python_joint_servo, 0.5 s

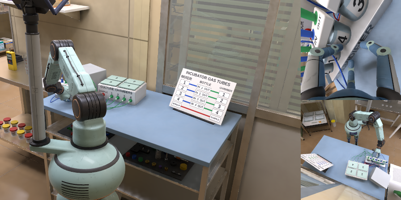R joints -41 56 86 -85 44 -49, 594 312 34, 71 -26 -65, -62 22 -76, 53, tips 0 -31 145, 33 15 147, -31 19 146. Torso joints 313. Base. Camera -1170 -393 897, 90 10 -42, 14 -99 5
arm.servo_j([-0.714, 0.970, 1.499, -1.491, 0.773, -0.857])
arm.gripper.move(0.053)
arm.move_thumb(0.000, -0.031, 0.145)
arm.move_index(0.033, 0.015, 0.147)
arm.move_middle(-0.031, 0.019, 0.146)
torso.move(0.313)
base.move(0.000, 0.000, 0.000)

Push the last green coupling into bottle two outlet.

arm.servo_j([-0.679, 0.970, 1.501, -1.505, 0.763, -0.845])
arm.gripper.move(0.070)
arm.move_thumb(0.000, -0.058, 0.149)
arm.move_index(0.032, 0.018, 0.146)
arm.move_middle(-0.033, 0.013, 0.147)
